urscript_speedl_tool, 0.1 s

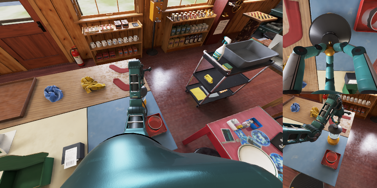R -25 601 523, 0 100 0, -16 0 -99, 19, tips 0 -18 152, 16 9 151, -15 9 151. Camera 1710, 0 81 58, 100 0 0

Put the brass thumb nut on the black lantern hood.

speedl(in_tool([0.001, 0.003, 0.055, 0.00, 0.00, 0.00]), a=5)
rq_move(249)
set_thumb([0.000, 0.000, 0.000])
set_index([0.000, 0.000, 0.000])
set_middle([0.000, 0.000, 0.000])
